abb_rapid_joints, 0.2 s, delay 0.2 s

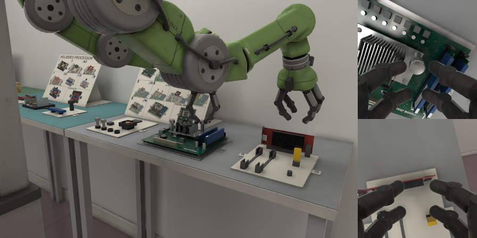R joints 18 -14 59 67 150 105 -130, 569 -337 1020, 42 -7 -90, -17 -99 0, 30, tips 18 -23 147, 18 23 147, -18 23 147, -18 -23 147. L joints -25 28 19 54 136 130 -87, 549 -38 960, -6 -3 -100, 42 -91 0, 26, tips 19 21 147, 18 -21 147, -18 -13 144, -18 14 144. Torso joints 839. Base. Camera -232 -488 1192, 79 56 -25, 58 -82 1
T_ROB_R: MoveAbsJ [17.6,-14.4,59.3,67.0,150.3,104.9,-130.3], vmax, fine, tool0;
T_ROB_R: g_MoveTo 29.6;
T_ROB_R: Set_thumb [18.4,-22.6,146.5];
T_ROB_R: Set_index [18.4,22.9,146.8];
T_ROB_R: Set_middle [-18.4,23.1,146.9];
T_ROB_R: Set_ring [-18.4,-23.2,146.8];
T_ROB_L: MoveAbsJ [-25.2,27.9,19.4,54.0,136.1,130.1,-86.5], vmax, fine, tool0;
T_ROB_L: g_MoveTo 25.5;
T_ROB_L: Set_thumb [18.8,20.6,147.0];
T_ROB_L: Set_index [18.4,-20.9,146.6];
T_ROB_L: Set_middle [-18.4,-13.2,143.6];
T_ROB_L: Set_ring [-18.4,13.8,143.9];
Set_torso [839.0];
Set_base [0.0,0.0,0.0];

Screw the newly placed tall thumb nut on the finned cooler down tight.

T_ROB_R: g_MoveTo 29.9;
T_ROB_R: Set_thumb [18.4,-23.3,146.4];
T_ROB_R: Set_index [18.4,23.6,147.2];
T_ROB_R: Set_middle [-18.4,23.5,147.0];
T_ROB_R: Set_ring [-18.4,-23.6,146.9];
T_ROB_L: MoveAbsJ [-25.2,30.5,12.9,58.9,139.3,126.2,-28.0], vmax, fine, tool0;
T_ROB_L: g_MoveTo 27.0;
T_ROB_L: Set_thumb [18.8,21.4,147.0];
T_ROB_L: Set_index [18.4,-21.1,146.6];
T_ROB_L: Set_middle [-18.4,-19.2,145.5];
T_ROB_L: Set_ring [-18.4,20.2,146.3];
Set_base [0.0,0.1,0.0];
